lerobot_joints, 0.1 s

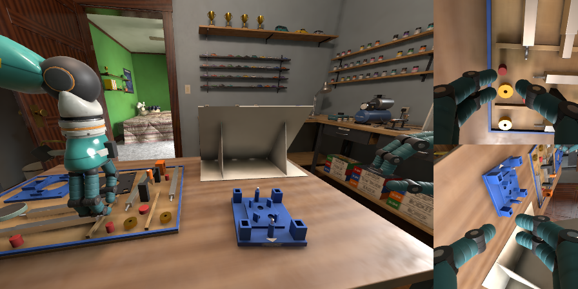R joints 57 65 -45 84 -53 65 107, 515 -187 159, 3 81 -59, 2 59 81, 22, tips 0 -20 146, 12 19 146, -12 19 146. L joints 61 89 -65 124 -97 73 81, 357 338 80, 0 1 -100, 87 49 0, 21, tips 0 20 145, 12 -18 147, -12 -18 146. Torso joints 471. Base. Head 19 17. Camera 196 31 287, 90 32 -30, 33 -94 0
{"right_j1.pos": 57.3, "right_j2.pos": 65.0, "right_j3.pos": -45.2, "right_j4.pos": 83.9, "right_j5.pos": -52.7, "right_j6.pos": 65.1, "right_j7.pos": 106.5, "right_grip.pos": 18, "right_thumb_x.pos": 0.0, "right_thumb_y.pos": -20.4, "right_thumb_z.pos": 145.6, "right_index_x.pos": 11.5, "right_index_y.pos": 18.9, "right_index_z.pos": 146.5, "right_middle_x.pos": -11.5, "right_middle_y.pos": 18.9, "right_middle_z.pos": 146.5, "left_j1.pos": 61.2, "left_j2.pos": 88.7, "left_j3.pos": -65.2, "left_j4.pos": 123.8, "left_j5.pos": -97.0, "left_j6.pos": 72.6, "left_j7.pos": 80.9, "left_grip.pos": 16, "left_thumb_x.pos": 0.0, "left_thumb_y.pos": 19.8, "left_thumb_z.pos": 145.5, "left_index_x.pos": 11.5, "left_index_y.pos": -17.9, "left_index_z.pos": 146.6, "left_middle_x.pos": -11.5, "left_middle_y.pos": -18.0, "left_middle_z.pos": 146.3, "t1.pos": 470.5, "forward.pos": 0.0, "left.pos": 0.0, "turn_left.pos": 0.0, "pan.pos": 19.4, "tilt.pos": 17.2}

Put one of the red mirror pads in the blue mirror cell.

{"right_j1.pos": 57.3, "right_j2.pos": 65.0, "right_j3.pos": -45.2, "right_j4.pos": 83.9, "right_j5.pos": -52.7, "right_j6.pos": 65.1, "right_j7.pos": 106.5, "right_grip.pos": 17, "right_thumb_x.pos": 0.0, "right_thumb_y.pos": -20.5, "right_thumb_z.pos": 144.9, "right_index_x.pos": 11.5, "right_index_y.pos": 18.8, "right_index_z.pos": 146.2, "right_middle_x.pos": -11.5, "right_middle_y.pos": 18.8, "right_middle_z.pos": 146.2, "left_j1.pos": 59.4, "left_j2.pos": 87.0, "left_j3.pos": -66.2, "left_j4.pos": 122.8, "left_j5.pos": -99.7, "left_j6.pos": 71.1, "left_j7.pos": 81.6, "left_grip.pos": 17, "left_thumb_x.pos": 0.0, "left_thumb_y.pos": 20.4, "left_thumb_z.pos": 145.7, "left_index_x.pos": 11.5, "left_index_y.pos": -19.0, "left_index_z.pos": 147.3, "left_middle_x.pos": -11.5, "left_middle_y.pos": -19.1, "left_middle_z.pos": 147.1, "t1.pos": 470.5, "forward.pos": 0.0, "left.pos": 0.1, "turn_left.pos": 0.0, "pan.pos": 19.4, "tilt.pos": 17.2}
